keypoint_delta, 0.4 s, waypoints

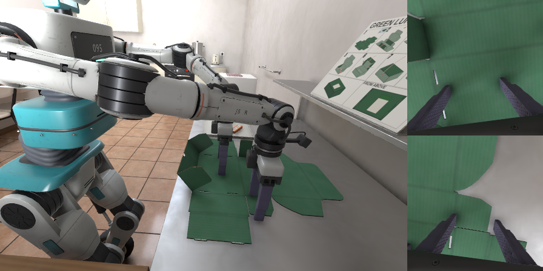R 162 381 437, 0 100 5, -6 5 -100, 80. L 84 383 646, 1 100 0, -6 0 -100, 105. Camera 398, 2 39 92, 100 -5 0

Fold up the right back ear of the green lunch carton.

R503504500502502498502500498 L498513500498500497498500506
